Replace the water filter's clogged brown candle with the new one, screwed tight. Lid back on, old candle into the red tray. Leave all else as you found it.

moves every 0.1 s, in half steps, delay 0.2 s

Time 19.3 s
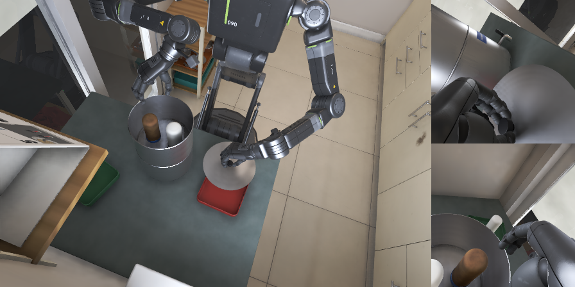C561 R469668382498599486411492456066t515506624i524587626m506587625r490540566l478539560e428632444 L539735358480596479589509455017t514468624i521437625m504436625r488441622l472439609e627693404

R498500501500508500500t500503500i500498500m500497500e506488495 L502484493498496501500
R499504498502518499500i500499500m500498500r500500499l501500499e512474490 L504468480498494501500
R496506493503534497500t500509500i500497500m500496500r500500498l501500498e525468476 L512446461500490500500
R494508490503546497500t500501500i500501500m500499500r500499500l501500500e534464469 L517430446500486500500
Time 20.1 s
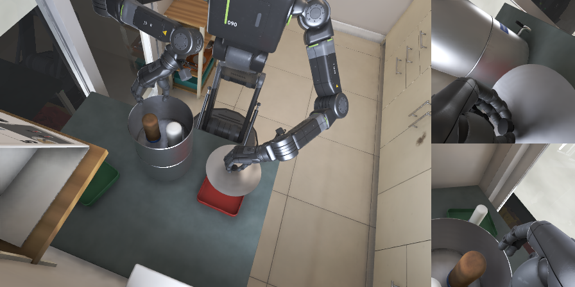C561 R468671379497599490401496490054t515514625i523583626m506583625r490540565l479539559e436622436 L542720345482596477594509466017t513468624i521438625m504436625r488441622l472439609e627686397

R491512489505556496500m500501500e541480471 L517412436500482500500
R491512487505556496500e541488471 L515412435498482501500
R491512487505556496500e542490472 L518412435497482500500
R491512487503556495500e540494474 L518414435499482498500
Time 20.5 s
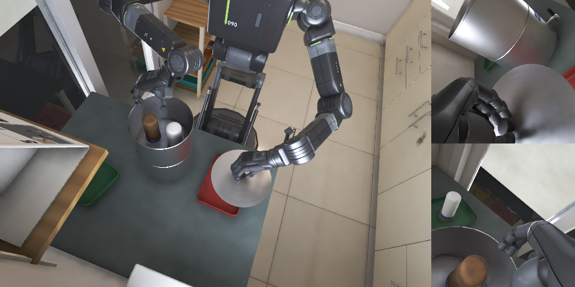C561 R466673376496600495405498531059t515510625i523584626m506584625r490540566l479539560e445617431 L546702331485596475597509478017t513468624i521437625m504436625r488441622l472439609e624677390

R491510489503554495500e537496476 L517412436500482500500
R492514491503552495500e536500477 L517412436500482500500
R492528494503540497500e533506477 L515412437498482501500
R495540497502524499500e523512483 L515416440499482498500
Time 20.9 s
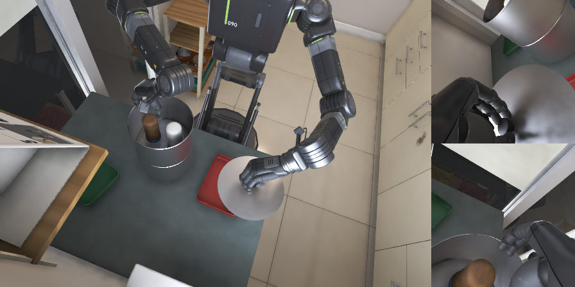C561 R464676373499600499424500565059t515510625i523584626m506584625r490540566l479539560e452616426 L550685317489596473599509491017t513468624i521437625m504436625r488441622l472439609e619666383

R497546503e515512487 L514424446499484498500
R498542504e508514491 L511438457499488498500
R498534504e504518492 L508456472497490500500
R500524503e503514495 L503470485
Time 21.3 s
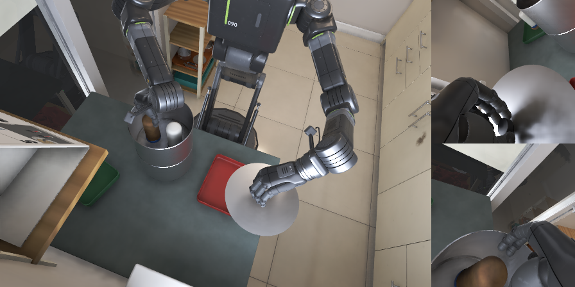C561 R464685372500600500436500576059t515510625i523584626m506584625r490540566l479539560e455618423 L553670304492596472600509502017t513468624i521437625m504436625r488441622l472439609e612653378

R500514503 L500486494
hold
hold
hold
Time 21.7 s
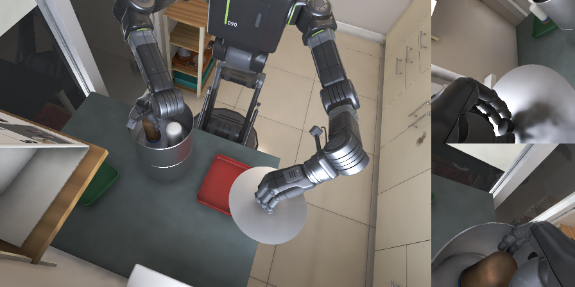C561 R464689372500600500435500576059t515510625i523584626m506584625r490540566l479539560e456620423 L554665300493596471599509505017t513468624i521437625m504436625r488441622l472439609e611650377

hold
hold
R497498505 L500496506
L498496507
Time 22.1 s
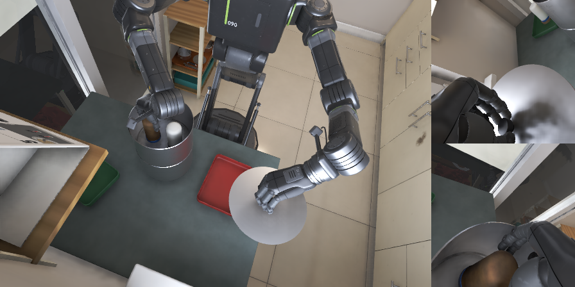C561 R464689372500600500435500576059t515510625i523584626m506584625r490540566l479539560e455620423 L554665301493595471599509505017t513468624i521437625m504436625r488441622l472439609e611650377

hold
hold
hold
Rt500505500i500495500m500495500
hold
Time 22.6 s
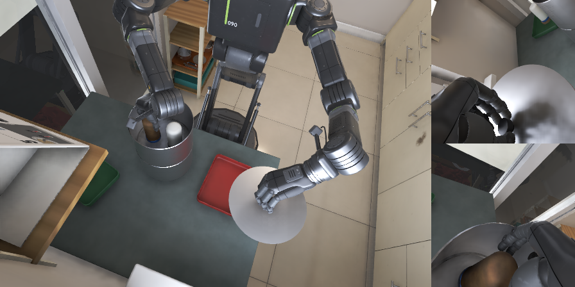C561 R464689372500600500435500576059t515510625i523584626m506584625r490540566l479539560e455620423 L554665301493595471599509505017t513468624i521437625m504436625r488441622l472439609e611650377

Rm500495500
Rt500504500i500495500m500495500
Rt500503500i500498500m500499500
R500496503500498500500t501512498i500495499m500495498r500500498l500500498
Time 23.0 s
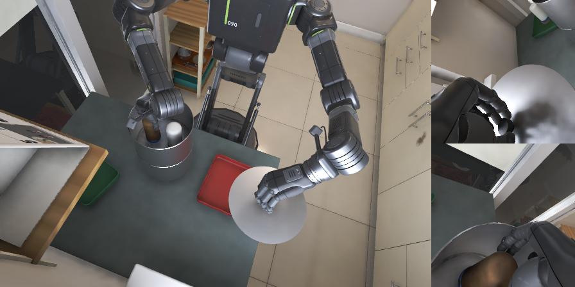C561 R464689372500600500435500576049t515514625i523578626m506577625r490540566l479539560e455620423 L554665301493595471599509505017t513468624i521437625m504436625r488441622l472439609e611650377

R500496503500486500500t502524495i499490498m500490497r500500497
R498498504500468500500t502531492i499486497m500486496r500500497l501500497
R498496504500436500500t501527493m500487496r500500497
R495496504500406500500t499528493i499484497m500486496r500500497l501501497e469468529
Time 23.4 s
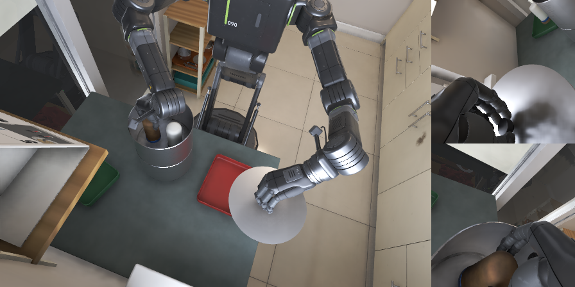C561 R464689372500600500428500569044t518517624i523576625m506576625r490540564l479539557e455619423 L554665301493595471599509505017t513468624i521437625m504436625r488441622l472439609e611650377

R497496503499388498500t496525494i499485497m500487497r500500497
R497496503499386498500t495523495i499487498m500489498r500500497l500500498e454462547
R500496503499386498500t495519496i499489498m500491497r500501497l500500498
R500496506500386500500t498515497i499491499m500492498l500500498
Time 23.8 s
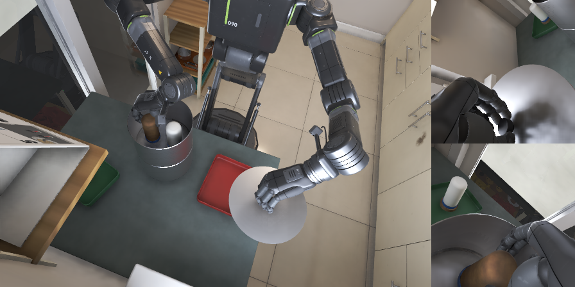C561 R463689372500600500400500504043t516517624i524576625m506576625r490540560l479540554e447612431 L554665301493595471599509505017t513468624i521437625m504436625r488441622l472439609e611650377

R500498506500386500500t498513498i499493499m500493498r500501498l500501498e430494569
R500498506500386497500t499511498
R500498506500386497500r499501498l500501499e422530582
R500496506499388498500t499513498m500492498l500501499
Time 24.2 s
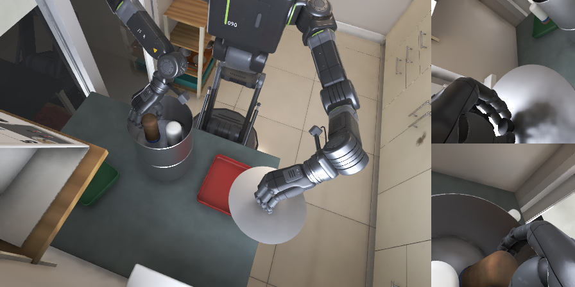C561 R464689372499600500428500431044t515517624i524576625m506576625r490541557l479541552e433610445 L554665301493595471599509505017t513468624i521437625m504436625r488441622l472439609e611650377

R500496506499400498500t499516498i499491499m500491498r500501499
R498498504499412498500t499517497m500490498r500502499
R500498503500420497500
R500498503500426497500t500515497
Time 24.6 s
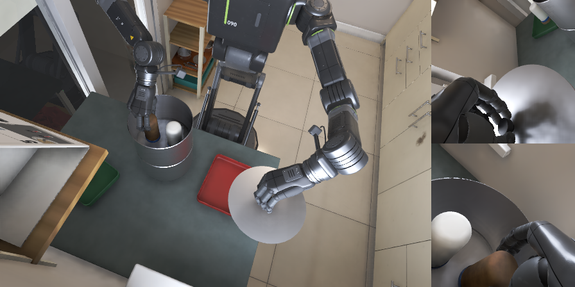C561 R464689372499600500492500400044t515517624i524576626m506576625r490542556l478542551e422616459 L554665301493595471599509505017t513468624i521437625m504436625r488441622l472439609e611650377

R498498501500430497500
R498498501499432498500t500514498i499492499m501491498e485554504
R498496501500430500500t500514498m501492498e486578496
R498496501502424499500t500514498m500493498e494586484
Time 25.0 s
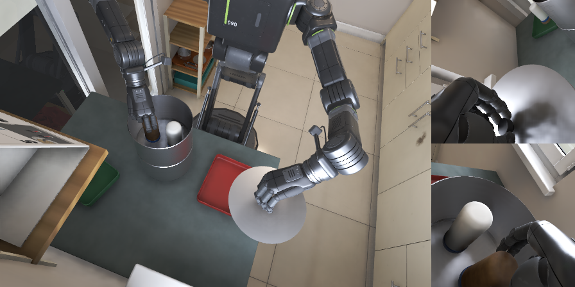C561 R464689372499600500542500409044t514516624i524575626m506576625r490543556l478542551e419622462 L554665301493595471599509505017t513468624i521437625m504436625r488441622l472439609e611650377

R498496501502420499500i500493499e504584468
R498498501502406499500t500513498
R498498501502398499500
R501498502502404499500
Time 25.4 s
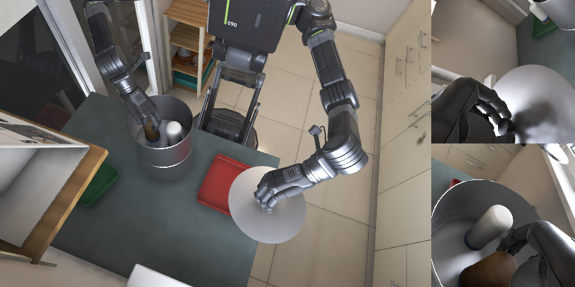C561 R463689372499600500585501447045t515517624i524576626m506576625r490543556l478542551e420638457 L554665301493595471599509505017t513468624i521437625m504436625r488441622l472439609e611650377

R501496502500424500500
R501496502500456500500
hold
hold
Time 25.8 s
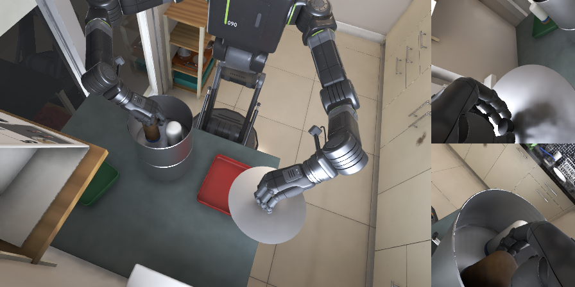C561 R463689372500600499600500497045t516516624i524576626m506576625r490543556l478542551e426641445 L554665301493595471599509505017t513468624i521437625m504436625r488441622l472439609e611650377

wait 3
Rt499510499i499495499m500495499
Rt500504500i500498500m500498500
Rt500499500i500501500m500501500
R500498503500502500500t500499500i500501500m500501500
R500498503500514500500t500498500i500502500m500502500
R500498503500532500500t500498500i500502500m500502500
